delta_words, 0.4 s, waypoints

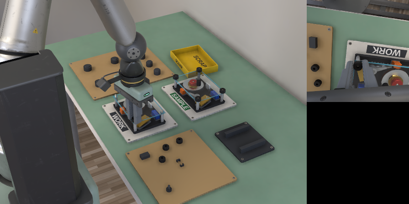R -65 795 990, 0 100 -1, -65 0 76, 17. Base. Camera 1657, -1 60 80, 100 2 0

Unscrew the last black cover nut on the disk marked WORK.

R right 1 away 1 ccw 55 close 5
